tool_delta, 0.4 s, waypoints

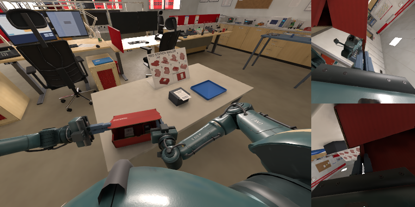R 17 436 331, -19 26 95, -98 -7 -18, 7. L -194 358 246, 97 0 24, -10 -90 42, 4. Base. Head -16 43. Camera 551, 0 68 73, 100 0 0

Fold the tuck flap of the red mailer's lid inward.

R498490479499501497515 L500495500500500501496 E501500
